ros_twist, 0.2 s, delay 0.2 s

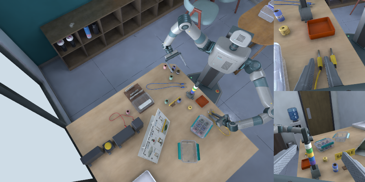R 411 -330 309, 50 84 -21, 78 -54 -33, 128. L 539 166 23, -32 -67 -67, -91 42 0, 28. Base. Camera 1365 -158 1786, -33 -23 -91, -54 84 -2

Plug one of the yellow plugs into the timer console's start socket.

right_twist: {linear: {x: 0.000, y: 0.000, z: 0.000}, angular: {x: 0.00, y: 0.00, z: 0.00}}
right_gripper: {position: 0.128}
left_twist: {linear: {x: 0.000, y: 0.000, z: 0.000}, angular: {x: 0.00, y: 0.00, z: 0.00}}
left_gripper: {position: 0.028}
cmd_vel: {linear: {x: 0.000, y: 0.000}, angular: {z: 0.00}}
